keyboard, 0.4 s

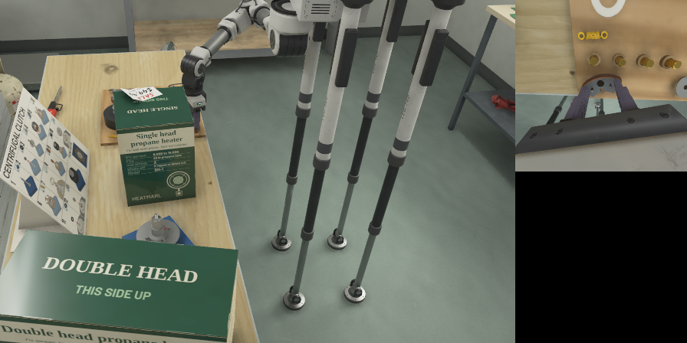R -172 991 1461, -1 100 1, -48 -1 88, 46. Base. Camera 1035, 4 64 77, 100 -6 0

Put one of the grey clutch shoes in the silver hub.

> x21
